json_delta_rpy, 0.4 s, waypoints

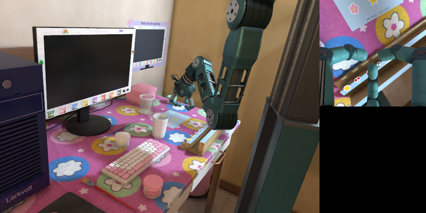R 236 -310 139, -8 -42 -90, -97 -18 18, 21, tips 0 -19 137, 16 9 137, -16 9 136. Base. Camera 188 798 548, 14 -92 -36, -98 -19 11

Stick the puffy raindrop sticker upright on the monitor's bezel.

{"arm": {"position": {"x": -84.2, "y": -45.6, "z": -39.1}, "rotation": {"roll": 12.9, "pitch": -3.9, "yaw": -20.5}, "thumb": {"thumb_x": 0.0, "thumb_y": 0.2, "thumb_z": -0.1}, "index": {"index_x": -0.2, "index_y": -0.3, "index_z": -0.1}, "middle": {"middle_x": -0.4, "middle_y": -0.5, "middle_z": -0.1}}, "base": {"forward": -0.1, "left": 0.0, "turn_left": 0.0}}
